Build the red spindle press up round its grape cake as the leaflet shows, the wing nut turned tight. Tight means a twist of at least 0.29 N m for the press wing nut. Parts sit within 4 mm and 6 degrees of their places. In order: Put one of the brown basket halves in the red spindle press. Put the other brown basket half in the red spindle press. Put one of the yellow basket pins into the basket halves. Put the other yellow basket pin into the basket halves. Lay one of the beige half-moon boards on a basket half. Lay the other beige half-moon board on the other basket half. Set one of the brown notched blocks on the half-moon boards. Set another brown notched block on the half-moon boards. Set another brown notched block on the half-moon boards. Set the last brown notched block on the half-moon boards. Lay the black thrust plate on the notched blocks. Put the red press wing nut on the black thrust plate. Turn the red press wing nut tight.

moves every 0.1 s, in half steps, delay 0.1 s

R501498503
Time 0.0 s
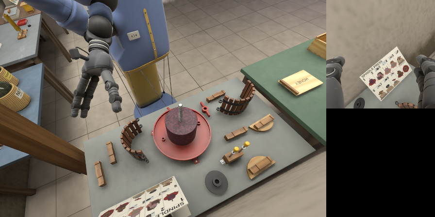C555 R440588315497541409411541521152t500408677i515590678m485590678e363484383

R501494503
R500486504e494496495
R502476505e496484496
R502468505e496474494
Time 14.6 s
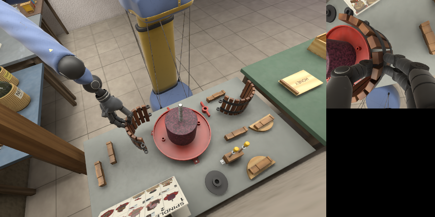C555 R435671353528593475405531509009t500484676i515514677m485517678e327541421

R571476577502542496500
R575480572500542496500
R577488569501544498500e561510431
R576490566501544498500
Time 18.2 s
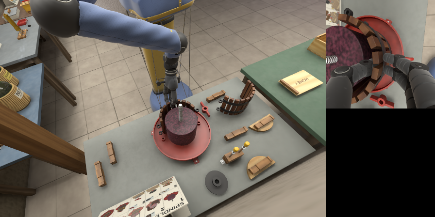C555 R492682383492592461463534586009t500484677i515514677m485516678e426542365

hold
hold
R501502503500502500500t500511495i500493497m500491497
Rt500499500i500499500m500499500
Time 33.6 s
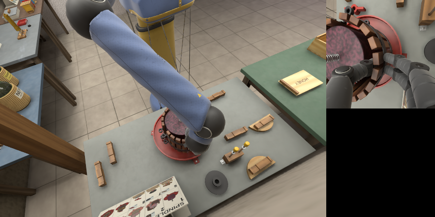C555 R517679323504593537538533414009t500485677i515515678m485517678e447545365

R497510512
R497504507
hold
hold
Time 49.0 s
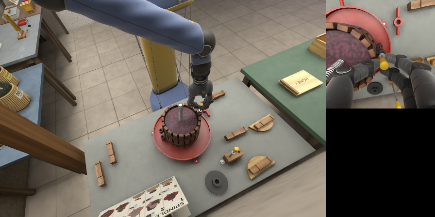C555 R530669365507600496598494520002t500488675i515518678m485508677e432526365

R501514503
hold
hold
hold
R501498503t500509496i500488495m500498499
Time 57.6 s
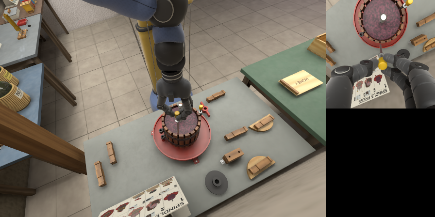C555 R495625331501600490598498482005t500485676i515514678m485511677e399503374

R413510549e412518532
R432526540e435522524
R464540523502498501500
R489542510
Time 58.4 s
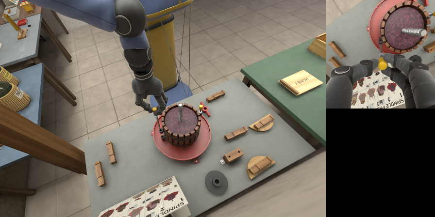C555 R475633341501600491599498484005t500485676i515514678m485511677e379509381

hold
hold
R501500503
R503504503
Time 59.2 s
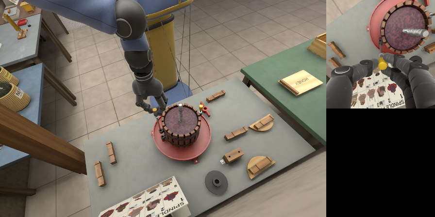C555 R475636342502600491599497484005t500485676i515514678m485511677e378511381

R502508505
R501508503
R501508503
R500508504
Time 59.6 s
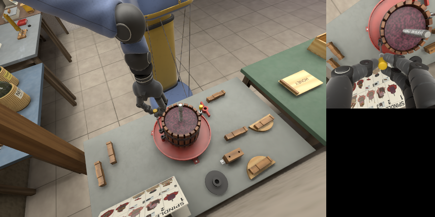C555 R475638342502600491599497484005t500485676i515514678m485511677e379512381

R500508504
R501508503
R501508503e503504497
R501506503e505500498
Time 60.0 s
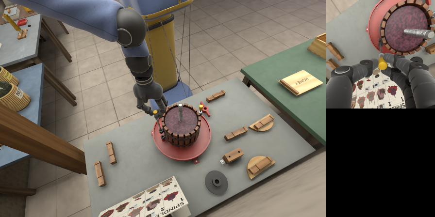C555 R475641342502600491599497484005t500485676i515514678m485511677e379513380

R503504503e501506498
Re501510498
hold
hold
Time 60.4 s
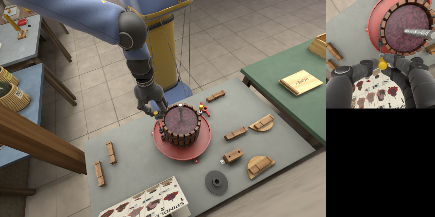C555 R475642342502600491599497484005t500485676i515514678m485511677e380513380

hold
R500510504e496524498
R500526504e493546497
R498536504i500482491m500489496
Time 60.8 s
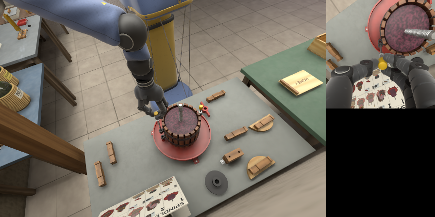C555 R475644342502600491599497484005t500485676i515514678m485511677e379515380

R499536502
R501536503
R501534503
R500534504
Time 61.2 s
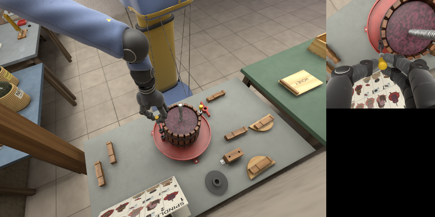C555 R475654342502600491599497484005t500485676i515514677m485512677e380522378

R500534504
R500536504e511516494
R501536503
R502534501
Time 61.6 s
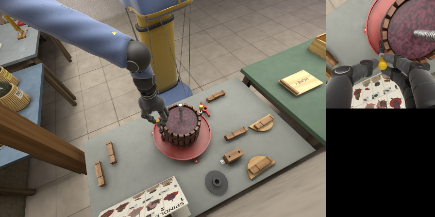C555 R475661342502600491599497484005t500485676i515514677m485512677e381525377

R501532503
R500530504
R500526504
R500514504
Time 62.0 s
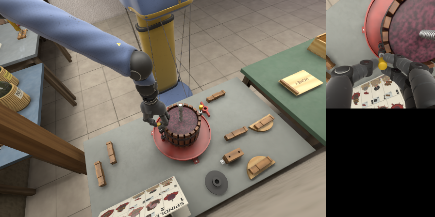C555 R475668342502600491599497484005t500485676i515514677m485512677e383529376

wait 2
R501496503t500514494i500486494m500492497
R501498503t500505498i500495498m500497499
R501496503t500499500i500501500m500501500
R501494503t500498500i500502500m500502500
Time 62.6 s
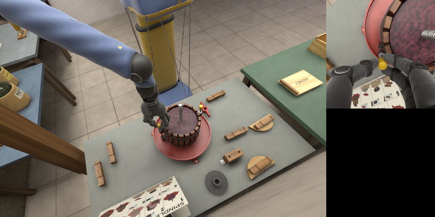C555 R475670342502600491599496484007t500484676i515515678m485512678e384530376

R501494503t500497500i500503500m500503500
Rt500496500i500504500m500504500
Rt500492500i500507500m500510500
Rt500494500i500507500m500511500
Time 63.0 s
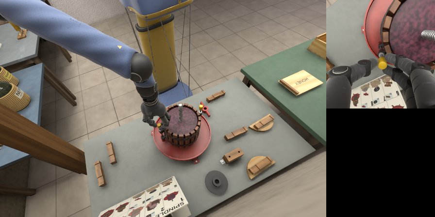C555 R475670342502600491599496484017t500479676i515520678m485517678e383530376

Ri500504500m500507500
R501492503t500496500i500503500m500505500
R501466503t500489500i500510500m500510500
R512440498t500481500i500519500m500518500e499472502
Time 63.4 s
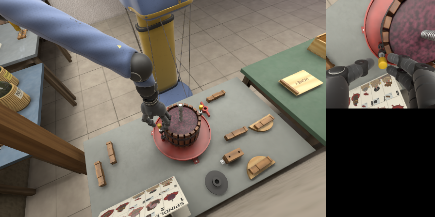C555 R475669342502600491599496484028t500474676i515525678m485525678e383530376

R546444485498492499500t500475500i500525500m500524500e529472489
R587466470494484499500t500473500i500528500m500527500e571484472
R608494462493480501500t500473500i500528500m500528500e597502464
R616512459493480501500t500476500i500528500m500526500e605510465
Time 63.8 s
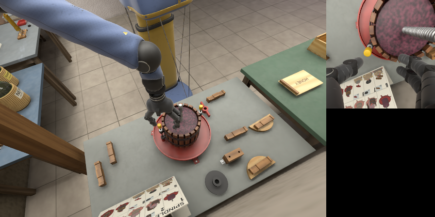C555 R487660337504599488600495491084t500445677i515553678m485552678e390525374

R614522458494480499500t500474500i500521500m500523500e612514468
R613526462494480499500t500482500i500516500m500516500
R611530465492478499500i500510500m500511500
R609536469492478499500t500496500
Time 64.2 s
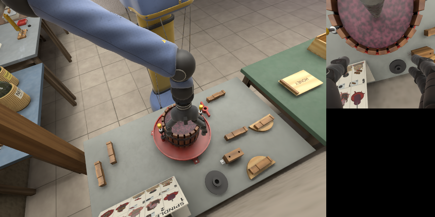C555 R511665327505599486600496506140t500417677i515579679m485579678e414527367

R611538470494480499500e612532488
R611542470494480499500m500501500e619534493
R613544471494478499500e616542498
R610546474496478500500
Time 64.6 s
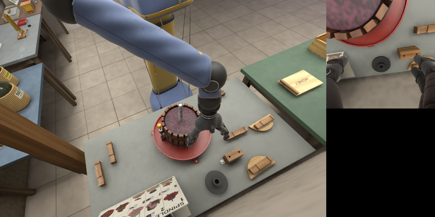C555 R535675320507598484598497522146t500415677i515583679m485583678e438533364

R610544474496480500500
R607548475496480500500e621554518
R603544475496480500500e620552524
R595540476496480500500e618548530
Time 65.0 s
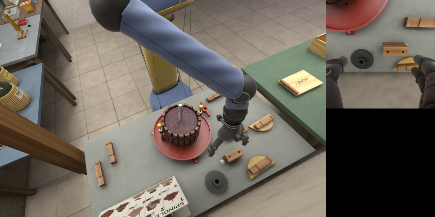C555 R559685314508598484593499537146t500415677i515583679m485584678e464542367

R580534481497484501500e606550533
R563526486497488501500
R534514493
R512502498
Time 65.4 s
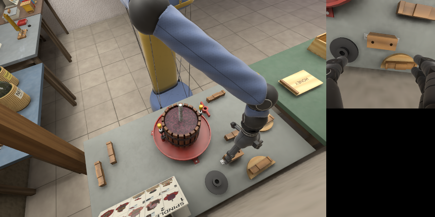C555 R575693310508598484588500547146t500415677i515583679m485584678e487552374

R497496501498498499500
R498496504498498499500
hold
B501501500
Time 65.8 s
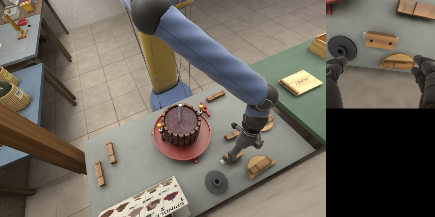C555 R575692310509598483588500548146t500415677i515583679m485584678e486552373

B505506500
B514515500
B523524500
B530531501
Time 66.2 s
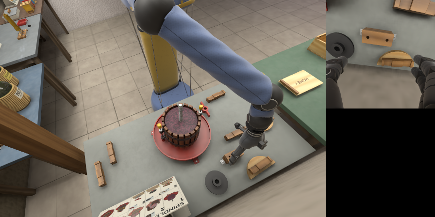C555 R582692308509598483588500547146t500415677i515583679m485584678e495552372

B533534501
B532533501
B526527501
B518519501
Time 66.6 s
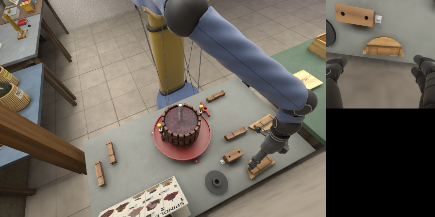C555 R601693303508598483588501548146t500415677i515583679m485584678e510552368

hold
hold
hold
hold
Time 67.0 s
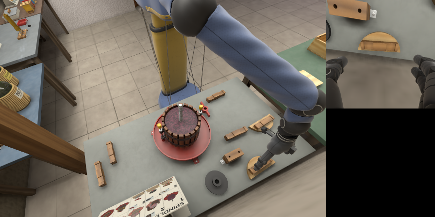C555 R604692303509598483588500548146t500415677i515583679m485584678e514551365

hold
hold
hold
hold
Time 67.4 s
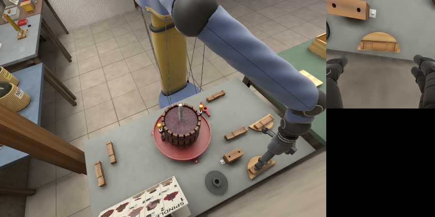C555 R605693302509598483588500548146t500415677i515583679m485584678e516552366

hold
R497520501505500502500
R496548498512502507500
R498566499510502507500e560592542
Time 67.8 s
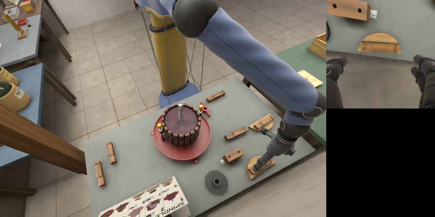C555 R604696302508599486588500548146t500415677i515583679m485584678e517553366

R500566500505500504500
R495566502
R498560504
R498552505
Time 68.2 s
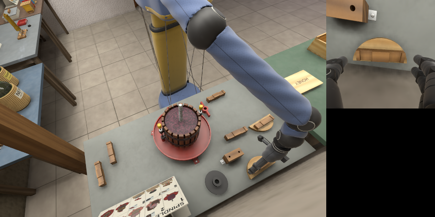C555 R604712301505599491588500547146t500415677i515583679m485584678e528572375

R499540506
R498520504
hold
hold
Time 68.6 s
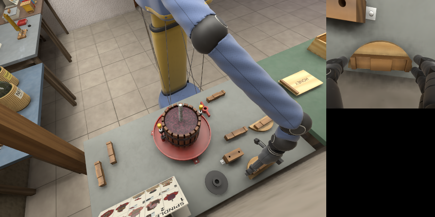C555 R603718302505599490588501547146t500415677i515583679m485584678e531578379

hold
R500496504t500505500i500497500m500496500
Rt500512500i500490500m500489500
Rt500512500i500490500m500489500
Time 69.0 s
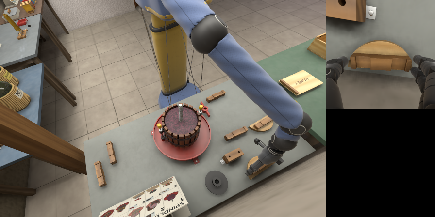C555 R604718302505599490588501547142t500417677i515581679m485581679e531578378

Rt500507500i500495500m500496500
Rt500501502i500500501m500499501
Rt500511503i500493502m500491502
Rt500520503i500485503m500483503
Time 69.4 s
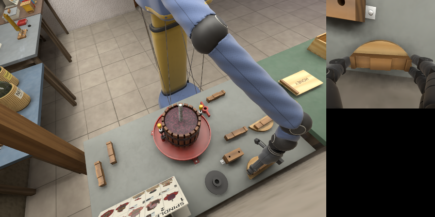C555 R604718302505599490588501547130t500423678i515576679m485576679e531578379

Rt500520502i500485502
R498494504t500522501i500482501m500481501
R498480504
R498462504
R498448504m500482502
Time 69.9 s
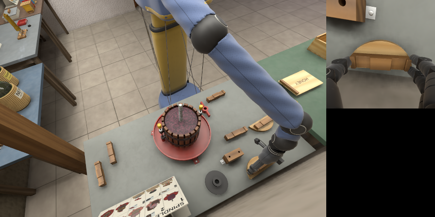C555 R604716302505599490588501547126t500425678i515574679m485573678e529574376

R496448505
R498464504
R498486504
hold
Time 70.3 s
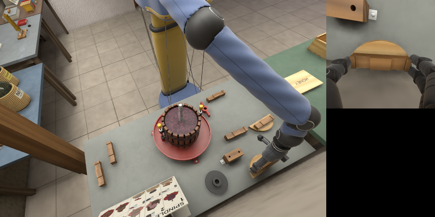C555 R603708302505599490588501547126t500425677i515574679m485574678e525569373

hold
R491470509
R480444520500502500500
R462428538500504500500e429438458
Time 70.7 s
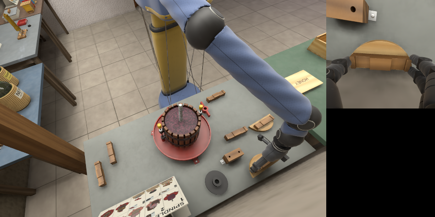C555 R603707302504599490588501547126t500425677i515574679m485574678e524567372

R446430557502504501500e411436459
R436428566502504501500e403436462
R433428569502506501500e407442468
R434428571502506501500e406446476
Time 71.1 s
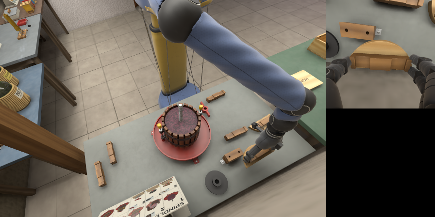C555 R593692312504599489589501545126t500425677i515574679m485574678e503552362

R434428571504506500500e408452481
R431430572504506502500e414456486
R431430572504504502500e419456490
R432432575504504502500
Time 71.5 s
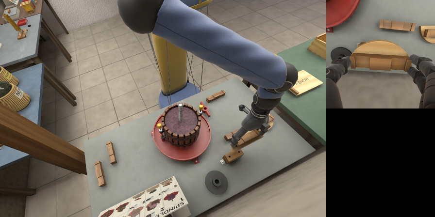C555 R576676329504599488591501540126t500425677i515574679m485574678e477537357

R432432575504506502500
R429440578504508502500e425466502
R429440578502508501500e426462504
R425446581501506503500
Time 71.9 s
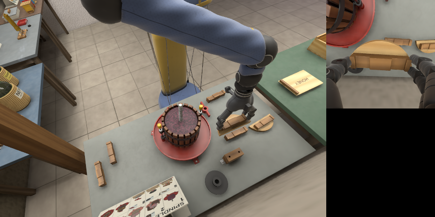C555 R561663344504599489593500536126t500425677i515574679m485574678e459528357

R425448581503506503500
R420458578504506502500
R417462575502506501500e419482515
R407474573e413486519
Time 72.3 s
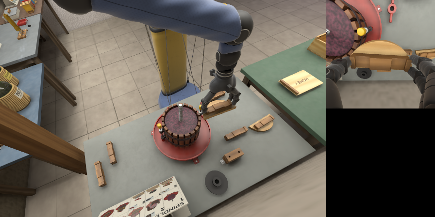C555 R544653360504599489595500532126t500425677i515574679m485574678e442524359

R402484564503502503500e410496521
R393498549e396508528
R391506529502498501500e385512537
R390514502502492501500e378516544
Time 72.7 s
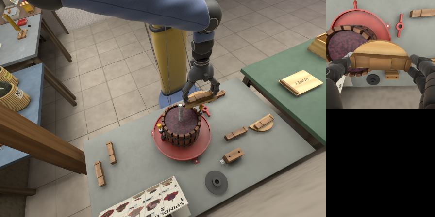C555 R526651371503599489595500531126t500425677i515574679m485574678e427523363

R394516477502490501500e384520549
R412524466501490503500e402522544
R437532465499490502500e435522533
R465538476e466522518
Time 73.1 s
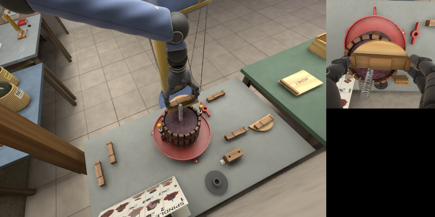C555 R504656368504599490593500537126t500425677i515574679m485574678e403527373

R485540494499498502500e487524505
R497522501e496512500
R501508503e497504503
Re493504506
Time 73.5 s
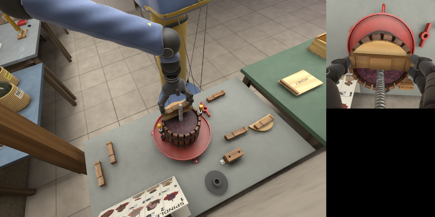C555 R499663364503599490592501540126t500425677i515574679m485574678e400530374

hold
hold
hold
R504498500499498497500
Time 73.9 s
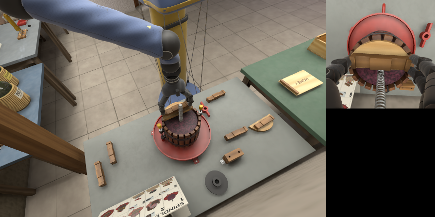C555 R499664364503599490592501539126t500425677i515574679m485574678e400530374

R504502500
R504504500
R504504500498500499500
R504506500
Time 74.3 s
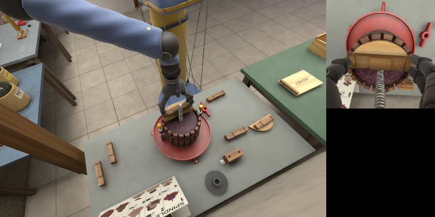C555 R499665364504599490592500540126t500425677i515574679m485574678e400531374

R502506501
R501506503
R501506503
R501508503
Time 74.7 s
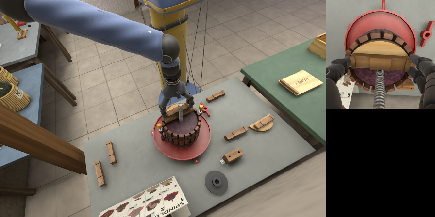C555 R500668363504599489592500540126t500425677i515574679m485574678e400533374

R501508503
R500508504
R500506504
hold
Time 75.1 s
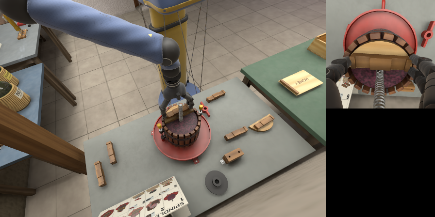C555 R500670363505599489592500540126t500425677i515574679m485574678e401534374

R501500503
hold
R501496503
hold
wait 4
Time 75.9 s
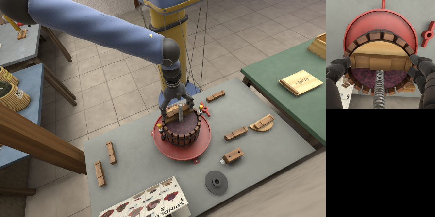C555 R500670363504599489592500540127t500424677i515574679m485574678e401534374

Rt500520502i500484502
R501500503t500510501i500492501m500492501
Rt500499500i500501500m500501500
R501498503t500499500i500502500m500502500
R501496503t500498500i500503500m500503500
Rt500497500i500504500m500504500
Rt500494500i500505500m500505500
Rt500495500
hold
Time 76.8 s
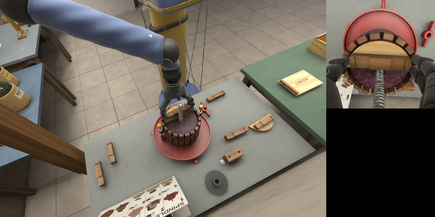C555 R500670363505599489592500540139t500418677i515580679m485580678e401534374

R501490503t500498500i500503500m500503500
R503464503
R512440507
R548436525497502501500
